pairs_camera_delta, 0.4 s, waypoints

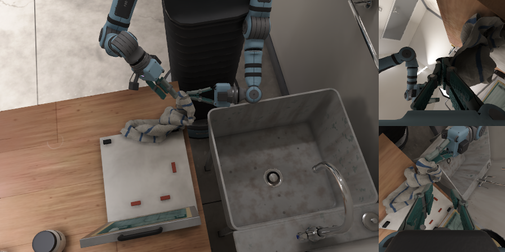R -70 -113 1125, 50 53 68, 70 21 -68, 40. L 4 -115 1252, -100 0 7, 1 97 24, 2. Camera 1276, -1 -35 -94

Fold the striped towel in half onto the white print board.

R: position x=-40 y=+9 z=-20 rotation rx=-10.5 ry=-2.5 rz=-6.0 | L: position x=+4 y=-2 z=-3 rotation rx=+16.4 ry=+0.4 rz=-1.3 grip=-1
